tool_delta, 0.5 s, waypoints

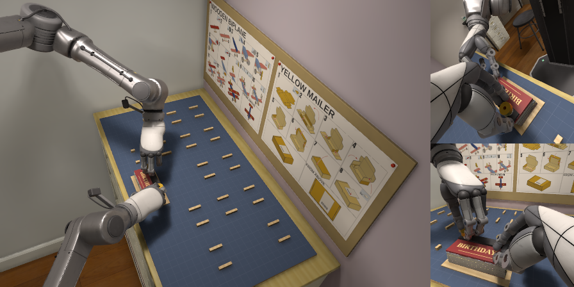R -141 806 590, -10 76 64, 87 -25 43, 3, tips 17 41 134, 25 60 136, 7 61 135, -11 43 72. L -152 795 695, -1 100 1, -7 -1 100, 32, tips 15 -27 134, 25 -75 135, 7 -75 135, -11 -43 71. Base. Camera 868, 5 70 71, 100 -7 0

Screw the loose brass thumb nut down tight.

R497499504501499500502t500498501i500500500m500500500r500500500 L501499501502500389501t500500500i500499500m500500500r500500500 B500500500
